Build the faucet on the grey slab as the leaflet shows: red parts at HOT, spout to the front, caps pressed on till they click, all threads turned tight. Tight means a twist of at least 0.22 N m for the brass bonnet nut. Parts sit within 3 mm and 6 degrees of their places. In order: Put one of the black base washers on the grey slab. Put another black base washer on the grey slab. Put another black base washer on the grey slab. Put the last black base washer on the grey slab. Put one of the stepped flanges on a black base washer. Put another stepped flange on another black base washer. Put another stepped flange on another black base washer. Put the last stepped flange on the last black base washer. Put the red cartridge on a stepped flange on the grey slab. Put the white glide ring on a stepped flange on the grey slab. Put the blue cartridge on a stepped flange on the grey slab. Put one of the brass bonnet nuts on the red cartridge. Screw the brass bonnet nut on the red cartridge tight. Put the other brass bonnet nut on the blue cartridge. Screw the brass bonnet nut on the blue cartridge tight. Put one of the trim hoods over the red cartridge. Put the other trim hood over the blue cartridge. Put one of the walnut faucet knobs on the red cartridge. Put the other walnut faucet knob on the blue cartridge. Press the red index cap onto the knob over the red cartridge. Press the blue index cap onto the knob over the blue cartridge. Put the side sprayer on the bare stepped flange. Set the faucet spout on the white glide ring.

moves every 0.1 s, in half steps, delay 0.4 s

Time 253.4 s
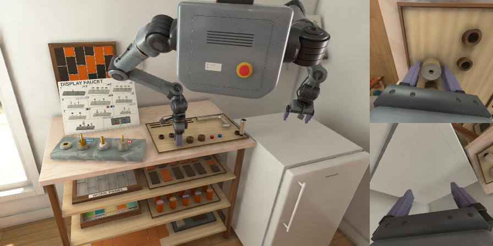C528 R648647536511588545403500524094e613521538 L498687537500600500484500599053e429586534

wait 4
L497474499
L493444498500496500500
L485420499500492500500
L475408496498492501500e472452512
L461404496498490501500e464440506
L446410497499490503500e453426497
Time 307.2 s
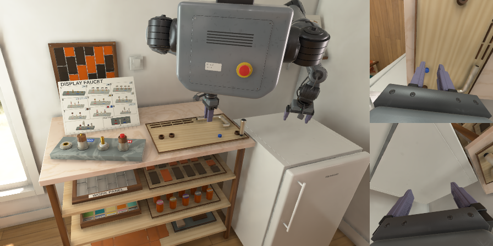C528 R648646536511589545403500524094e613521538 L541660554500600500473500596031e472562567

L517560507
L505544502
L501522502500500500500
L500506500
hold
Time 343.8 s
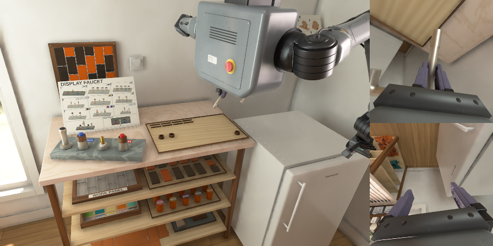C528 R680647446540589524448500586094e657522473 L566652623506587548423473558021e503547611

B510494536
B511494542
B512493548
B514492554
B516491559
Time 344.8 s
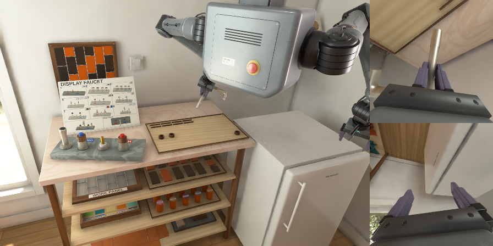C528 R694646487531589535426500567094e664522503 L534652623492587548410473534021e479547595

B521489579
B522489581
B522489581
B522489582
B521489582
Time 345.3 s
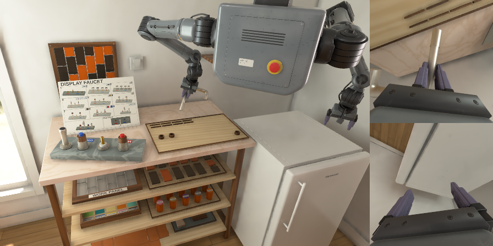C528 R696646529520589542410500543094e663521535 L504652614479587544404473507021e459547572

B521488581
B521488580
B521489578
B520490575
B519490572
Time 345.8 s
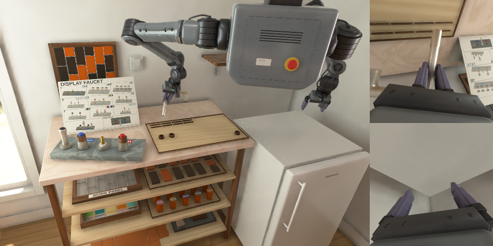C528 R684647574506589546401500513094e650521570 L474652594466587535407473476021e445547541

B518490569
B517491565
B516491560
B515492555
B513493551
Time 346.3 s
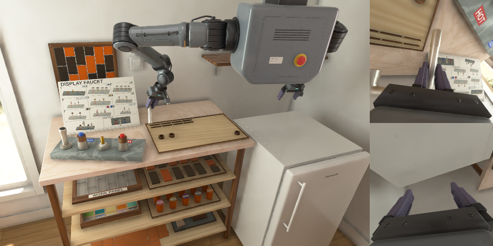C528 R661647611492589546401500483094e630521597 L455652569457587523418473450021e442547509

B511493545
B510494539
B509495532
B507496526
B505497520
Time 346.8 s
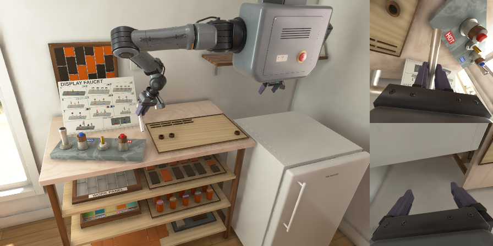C528 R637646633482589543408500462094e609521613 L445652547453587513431473433021e447547484

B503498513
B501499506
hold
hold
hold
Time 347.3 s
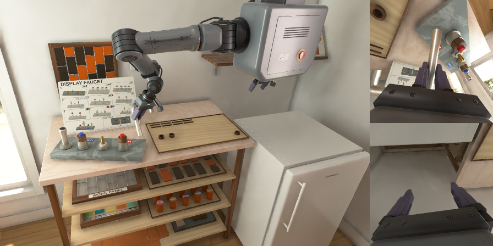C528 R624647642478589541412500452094e597521620 L442652535452587508438473426021e451547472

L492484503507496502500
L485472505512490504500
L473474503518484509500
L465482502523480511500
L458486495523478513500
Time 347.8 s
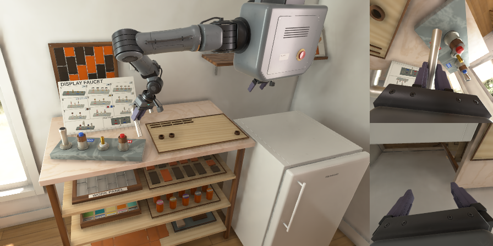C528 R623647642477589541412500452094e596522620 L442651535452587508439473426021e451547471

L450484490522478516500
L447482482520478516500
L445482474519476519500
L442482467517476519500
L443480462515476520500
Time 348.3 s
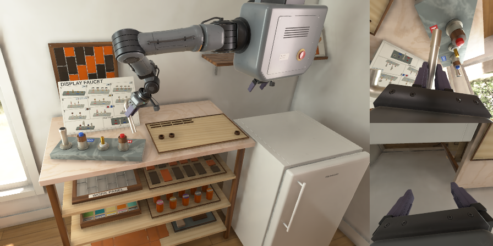C528 R623647642477589541412500452094e596522620 L433646535442580514456483412021e454546464

L443478456516476522500
L442478454514476523500
L447480450511478520500
L455486454510480518500
L465498465508484516500
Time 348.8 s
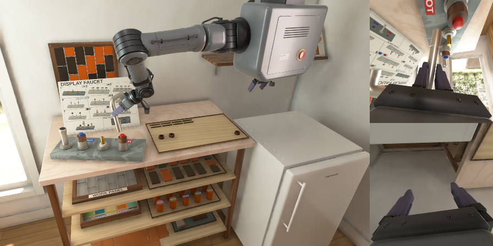C528 R623647642477589541412500452094e596522620 L417641526425565511480493402021e457545455

L478508478506490511500
L490506489
L497502497
L500500500501500502500
hold
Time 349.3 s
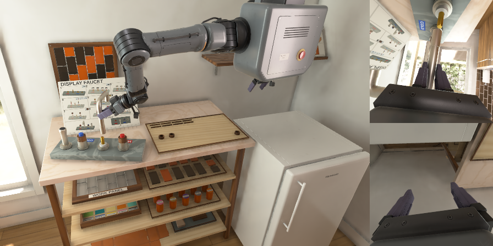C528 R623647642477589541412500452094e596522620 L404638514414551501499500400021e459544451

hold
L499510503
L499522503
L501516502
hold
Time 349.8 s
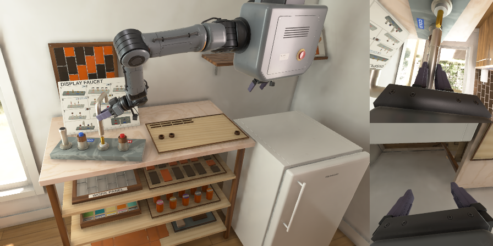C528 R623647642477589541412500452094e596522620 L404639513413550500500501400021e458545452

hold
hold
hold
hold
L498498501
hold
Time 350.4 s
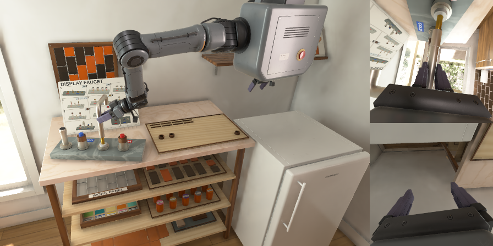C528 R623647642477589541412500452094e596522620 L404642513413550500500501400021e457546455

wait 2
L498500501
L498504501
L501508502
L501510502
L500510500
L498508501
L501508502
L501508502
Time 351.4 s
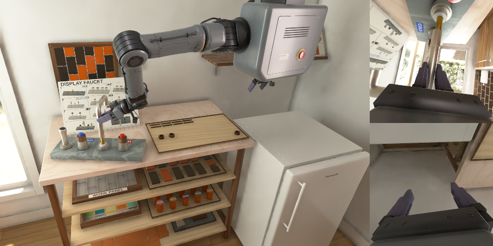C528 R623647642477589541412500452094e596522620 L403644513413550500500500400021e457547455

L498510501
L498510501
L501508502
L501508502
L500508500
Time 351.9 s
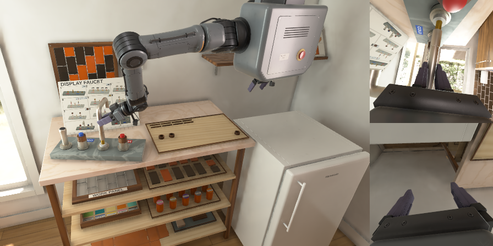C528 R623647642477589541412500452094e596522620 L404647513413550500500500400021e456548458

L498510501
L499510503
L501508502
L501508502
L500510500
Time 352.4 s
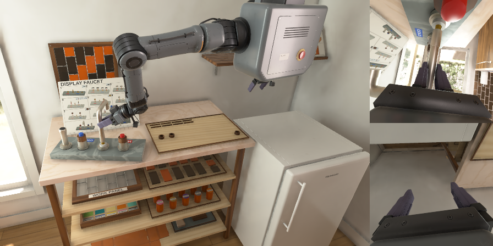C528 R623647642477589541412500452094e596522620 L404649513413550500500501400021e455549460

L500510500
L500508500
L501506502
L500498500
hold
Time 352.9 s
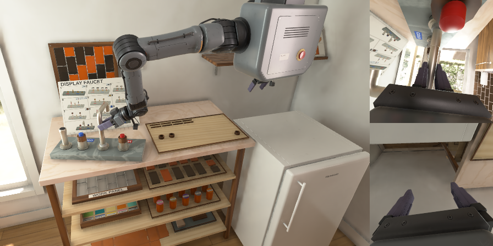C528 R623647642477589541412500452094e596522620 L404652513413550500500501400021e455551462

hold
hold
hold
hold
L499500503500500500521
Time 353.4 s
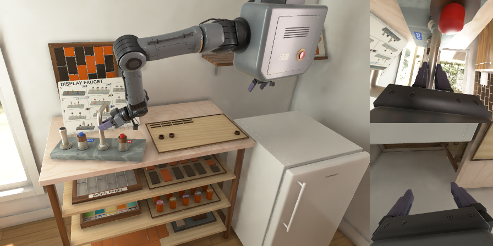C528 R623647642477589541412500452094e596522620 L404653513413550500500501400021e455551462

hold
hold
L500500500
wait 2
L511492501
L532480500
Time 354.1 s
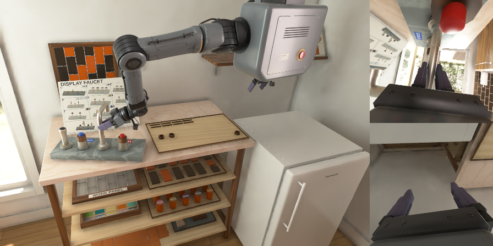C528 R623647642477588541412500452094e596522620 L403653514413550500500500400031e455551462

L551462500
L563446500
L559442501
L544452500
L530460500
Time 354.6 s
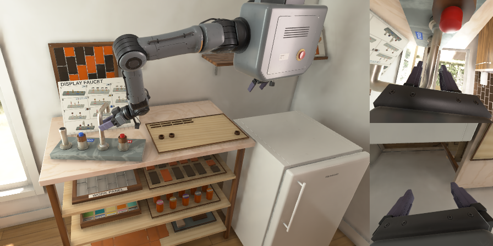C528 R623647642477588541412500452094e596522620 L407651514413550500500501400042e455550460

L523464500e496512512
L519470500e489522531
L515478499e484520539
L508480499
L502486499
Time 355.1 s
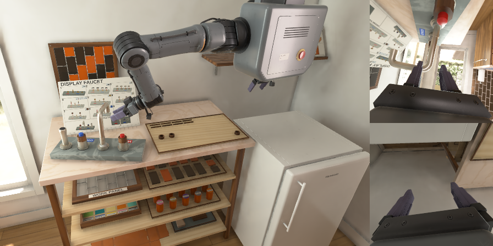C528 R623647642477589541412500452094e596522620 L421637514414550500500501400042e458547454

hold
hold
hold
L498500501500500500500
L500500500
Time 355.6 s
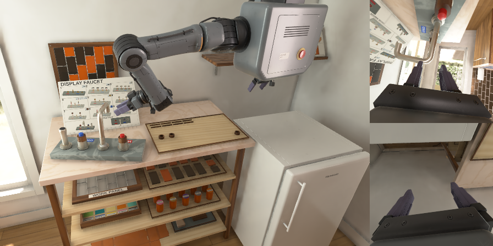C528 R623647642477588541412500452094e596521620 L425630514414551501500501400042e455550460

hold
hold
hold
hold
hold
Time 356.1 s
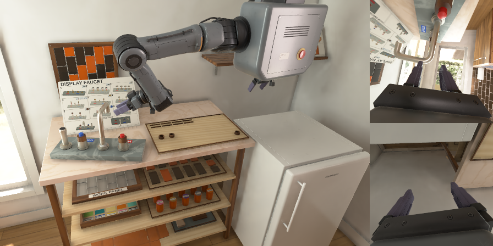C528 R623647642477588541412500452094e596521620 L425630514414551500500501400042e455551461

hold
hold
hold
hold
hold
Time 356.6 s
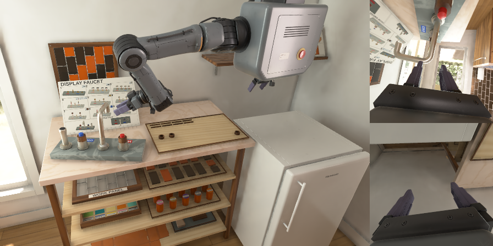C528 R623647642477588541412500452094e596521620 L425630514414551501500501400042e455551461

hold
hold
